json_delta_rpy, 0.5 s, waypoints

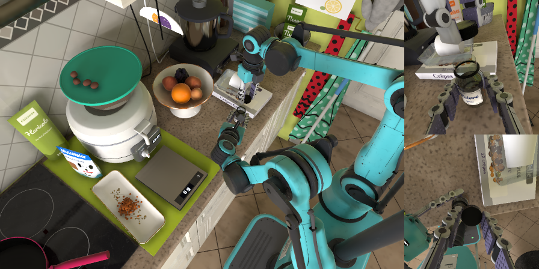R 498 -262 1054, 0 0 -100, -42 -91 0, 34. L 501 -235 961, 25 -89 -39, -97 -26 -4, 40. Camera 225 377 1848, 33 -43 -84, -81 -59 -2

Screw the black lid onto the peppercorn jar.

{"right": {"position": {"x": -2.5, "y": 7.6, "z": -38.8}, "rotation": {"roll": 0.1, "pitch": 0.1, "yaw": 2.3}, "grip": 0.21}, "left": {"position": {"x": -5.0, "y": -17.7, "z": -23.1}, "rotation": {"roll": -1.3, "pitch": 1.7, "yaw": -2.1}, "grip": 0.27}}
